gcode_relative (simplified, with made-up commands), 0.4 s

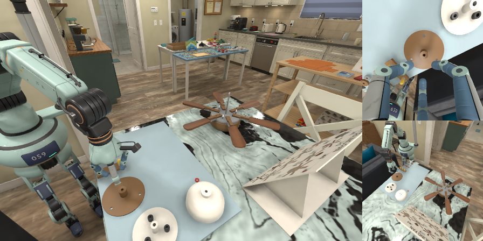R 612 121 129, 0 1 -100, 16 -99 -1, 44, tips 0 -30 147, 26 15 147, -26 15 146. Base. Camera 996 -3 574, -52 63 -57, 77 63 0

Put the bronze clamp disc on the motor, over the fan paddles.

G91 G1 X3.5 Y1.2 Z-32.5 A0.0 B0.0 C0.0 S43.7
